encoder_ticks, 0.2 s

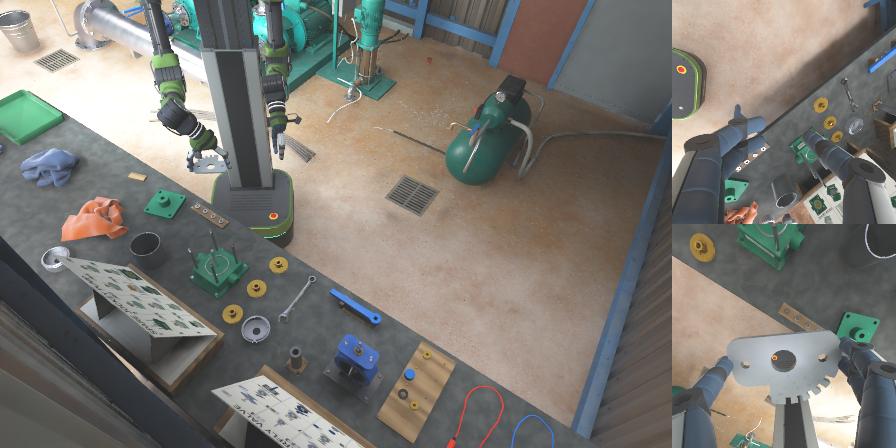R joints -15 28 85 39 -97 115, 605 -6 1105, 1 1 -100, 0 -100 -1, 113, tips 0 -64 146, 12 65 147, -12 66 147. L joints 1 -7 124 -8 -58 -167, 539 237 1105, 34 0 -94, 92 20 33, 39, tips 0 29 145, 12 -28 146, -12 -28 147. Torso joints 805. Base. Camera 1737 343 2207, -61 6 -79, 5 100 3
1873,2364,3010,2489,946,3361,113,0,-64,146,12,65,147,-12,66,147,2055,1972,3455,1954,1391,149,39,0,29,145,12,-28,146,-12,-28,147,805,0,0,2048

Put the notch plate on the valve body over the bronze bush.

1872,2365,3009,2489,945,3362,98,0,-34,148,12,38,150,-12,43,150,2056,1972,3454,1956,1391,148,39,0,29,145,12,-28,146,-12,-28,147,805,12,28,2035
